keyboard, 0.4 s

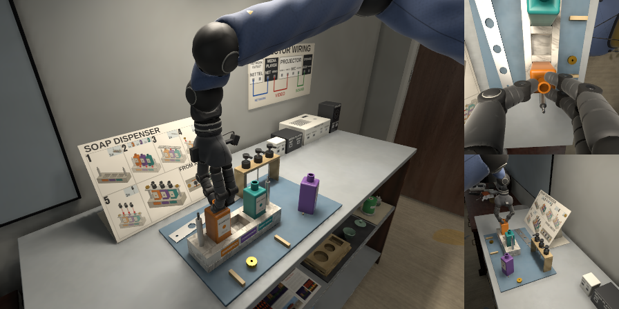R -51 358 503, 3 100 -3, 61 -5 -79, 8, tips 0 -16 175, 15 14 178, -15 16 177. Base. Camera 1341, -1 42 91, 100 3 0

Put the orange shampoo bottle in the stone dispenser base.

> d1 f12 w1 x8
